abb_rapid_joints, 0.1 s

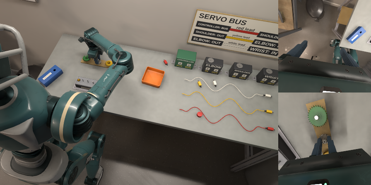R joints 84 18 -101 72 -91 76 -36, 535 -76 27, 0 1 -100, 100 2 0, 19. L joints 6 112 7 117 115 -92 27, 332 395 268, 0 0 -100, 0 -100 0, 110. Torso joints 324. Base. Camera -179 -498 1031, 48 11 -87, 24 -97 1
T_ROB_R: MoveAbsJ [84.4,17.6,-100.9,71.6,-91.0,76.0,-36.2], vmax, fine, tool0;
T_ROB_R: g_MoveTo 18.9;
T_ROB_L: MoveAbsJ [5.9,111.8,7.3,116.5,115.4,-91.8,27.3], vmax, fine, tool0;
T_ROB_L: g_MoveTo 110.0;
Set_torso [324.1];
Set_base [0.0,0.0,0.0];

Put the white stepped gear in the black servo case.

T_ROB_R: g_MoveTo 0.3;
